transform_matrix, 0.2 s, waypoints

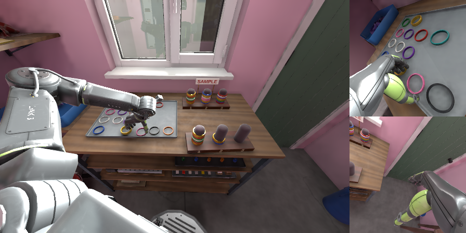R 450 -385 355, 0 0 -100, 100 0 0, 96, tips 15 -12 123, 21 106 124, 4 106 125, -13 107 122, -28 104 102. L 406 366 40, -1 0 -100, -13 -99 0, 74, tips 15 -2 125, 21 -92 125, 4 -91 125, -13 -91 122, -27 -92 108. Base. Head 23 43. Camera 98 32 510, 67 28 -68, 39 -92 0
right matrix: -0.001 1.000 -0.002 0.450 1.000 0.001 0.001 -0.385 0.001 -0.002 -1.000 0.355; gripper: 0.096; thumb: 0.015 -0.012 0.123; index: 0.021 0.106 0.124; middle: 0.004 0.106 0.125; ring: -0.013 0.107 0.122; little: -0.028 0.104 0.102
left matrix: 0.991 -0.130 -0.008 0.406 -0.130 -0.991 0.000 0.366 -0.008 0.001 -1.000 0.040; gripper: 0.074; thumb: 0.015 -0.002 0.125; index: 0.021 -0.092 0.125; middle: 0.004 -0.091 0.125; ring: -0.013 -0.091 0.122; little: -0.027 -0.092 0.108
base: 0.000 0.000 0.000
head: 0.399 0.751

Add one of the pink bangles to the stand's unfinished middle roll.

left matrix: 0.991 -0.132 -0.009 0.406 -0.132 -0.991 0.001 0.365 -0.009 0.001 -1.000 0.040; index: 0.021 -0.092 0.126; little: -0.027 -0.094 0.108
